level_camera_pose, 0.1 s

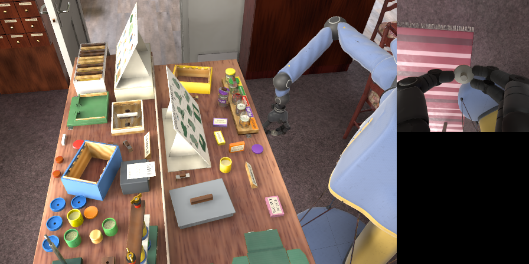R 433 1387 1343, -1 100 0, 99 1 14, 32, tips 0 -28 158, 15 27 160, -15 26 160. Base. Camera 1956, 0 72 70, 100 0 0
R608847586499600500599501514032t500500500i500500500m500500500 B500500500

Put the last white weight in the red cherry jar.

R608832586500600500598500520018t500503499i500497499m500498499
